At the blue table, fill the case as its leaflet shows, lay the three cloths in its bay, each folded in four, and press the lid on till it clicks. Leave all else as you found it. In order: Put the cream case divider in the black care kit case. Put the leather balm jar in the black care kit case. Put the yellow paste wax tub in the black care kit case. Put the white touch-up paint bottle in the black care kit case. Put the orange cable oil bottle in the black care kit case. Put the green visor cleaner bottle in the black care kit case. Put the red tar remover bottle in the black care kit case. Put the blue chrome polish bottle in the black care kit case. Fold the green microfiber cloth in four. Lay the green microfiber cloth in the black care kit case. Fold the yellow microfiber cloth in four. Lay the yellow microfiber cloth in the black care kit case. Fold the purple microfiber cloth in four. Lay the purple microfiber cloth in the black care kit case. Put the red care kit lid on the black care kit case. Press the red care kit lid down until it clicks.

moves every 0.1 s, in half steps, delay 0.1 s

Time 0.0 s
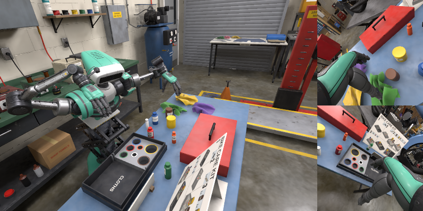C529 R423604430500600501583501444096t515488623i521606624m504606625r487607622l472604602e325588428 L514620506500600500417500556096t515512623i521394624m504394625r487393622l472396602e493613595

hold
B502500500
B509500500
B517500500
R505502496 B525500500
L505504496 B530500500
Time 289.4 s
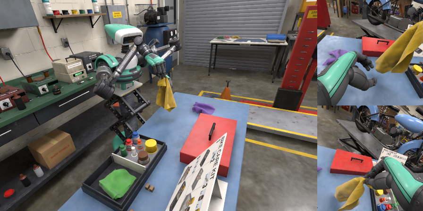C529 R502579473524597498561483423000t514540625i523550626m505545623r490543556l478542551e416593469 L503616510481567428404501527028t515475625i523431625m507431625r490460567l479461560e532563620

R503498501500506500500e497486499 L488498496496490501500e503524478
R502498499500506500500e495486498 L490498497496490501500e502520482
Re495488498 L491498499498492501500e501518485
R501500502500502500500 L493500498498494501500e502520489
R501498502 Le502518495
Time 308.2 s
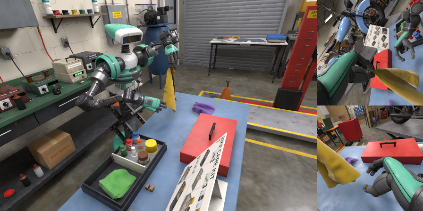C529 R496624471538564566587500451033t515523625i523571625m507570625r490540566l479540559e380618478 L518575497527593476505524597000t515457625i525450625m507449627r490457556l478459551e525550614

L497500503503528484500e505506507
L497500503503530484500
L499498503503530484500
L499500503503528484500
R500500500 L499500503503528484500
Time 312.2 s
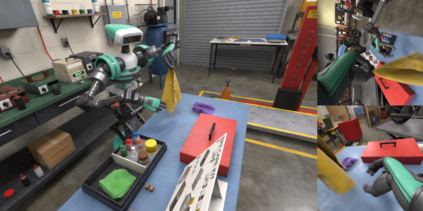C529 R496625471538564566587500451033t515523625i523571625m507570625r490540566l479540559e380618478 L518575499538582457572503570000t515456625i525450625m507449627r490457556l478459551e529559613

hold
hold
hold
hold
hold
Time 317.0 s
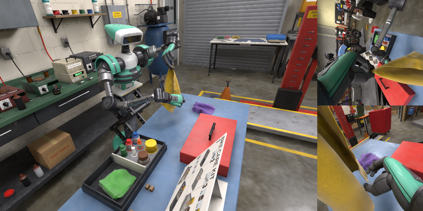C529 R523632495506567574600500492026t515526625i524567625m506567625r490541566l478539560e419625482 L518575499538582457572503570000t515456625i525450625m507449627r490457556l478459551e529559613

Ri500495500m500495500
Rt500505500i500495500m500495500
Rt500505500i500495500m500495500
Ri500495500m500495500
Rt500505500i500495500m500495500
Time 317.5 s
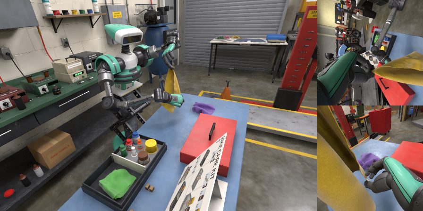C529 R523632495506567574600500492009t515535625i524559625m506559625r490541566l478539560e419625482 L518575499538582457572503570000t515456625i525450625m507449627r490457556l478459551e529559613

Rt500505500i500495500m500495500
Rt500505500i500495500m500495500
Rt500505500i500494500m500495500
Rt500506500i500494500m500495500
Rt500507499i499493498m500494499
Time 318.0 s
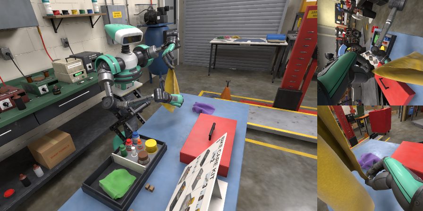C529 R523632495506567574600500492000t515539625i524553626m507553626r490541566l478539560e419625482 L518575499538582457572503570000t515456625i525450625m507449627r490457556l478459551e529559613

Ri499496499m500496499
Rt501514495i497493498m499492496r500500499l501500499
Rt502525490i496488495m498488493r500500497l501500497
Rt504533484i495484493m498484490
Ri495484493r500500497
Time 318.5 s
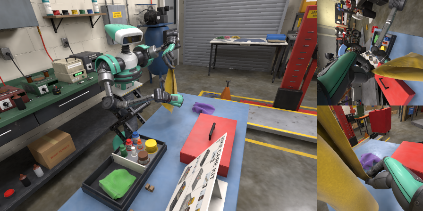C529 R523632495506567574600500492000t514541625i524550626m506551626r490541565l479539558e419625482 L518575499538582457572503570000t515456625i525450625m507449627r490457556l478459551e529559613

Rr500500497l501500497
hold
Rr500500497
Rr500500497l500500498
Rl500500498
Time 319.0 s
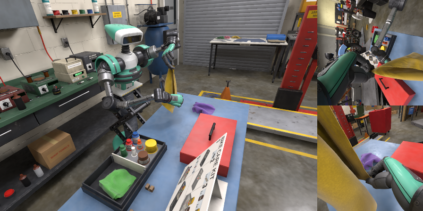C529 R523632495506567574600500492000t514543625i524550626m505549625r490541561l480539555e419625482 L518575499538582457572503570000t515456625i525450625m507449627r490457556l478459551e529559613

Rr500501497l500500498
Rl500501498
hold
Rr499501498
Rl500501499
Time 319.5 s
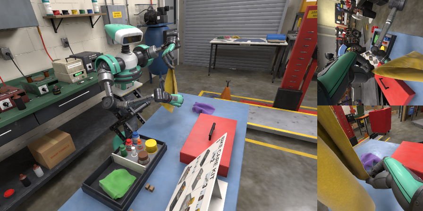C529 R523632495506567574600500492000t514543625i524550626m505549625r491541557l479540552e419625482 L518575499538582457572503570000t515456625i525450625m507449627r490457556l478459551e529559613

Rr499501499
Rr500501499
Rl500501500
hold
hold
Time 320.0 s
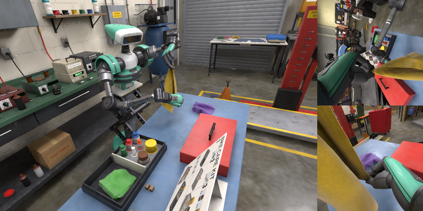C529 R523632495506567574600500492000t514543625i524550626m505549625r490543556l478541551e419625482 L518575499538582457572503570000t515456625i525450625m507449627r490457556l478459551e529559613

hold
hold
hold
hold
hold
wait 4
